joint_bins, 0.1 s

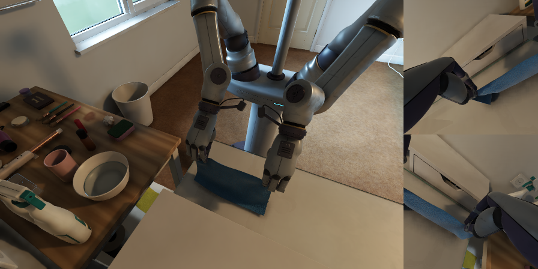R joints -18 46 109 -114 26 115, 611 -28 849, 5 0 -100, 100 8 5, 0, tips 16 42 137, 23 56 138, 5 53 139, -12 52 134. L joints -3 36 119 -127 28 125, 594 176 847, 6 2 -100, -99 -13 -6, 0, tips 18 -41 137, 23 -55 138, 5 -53 139, -12 -53 134. Camera 924 191 1358, -56 -40 -73, -54 84 -5

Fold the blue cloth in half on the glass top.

130 127 137 116 130 141 0 128 128 128 128 128 128 128 128 128 128 128 128 130 128 136 117 133 139 0 128 128 128 128 128 128 128 128 128 128 128 128
